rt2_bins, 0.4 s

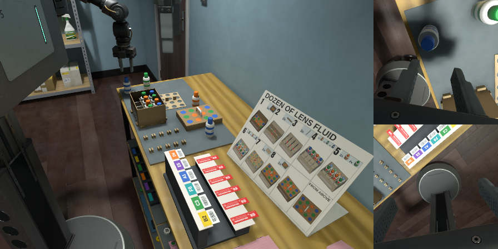R 520 -82 563, 0 0 -100, 0 -100 0, 110. L 164 656 159, 0 0 -100, 100 -4 0, 44. Base. Camera 599 -632 730, -7 81 -58, 100 9 1

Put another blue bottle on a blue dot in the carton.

0 128 128 128 128 128 128 0 119 142 115 127 128 124 154 128 128 128
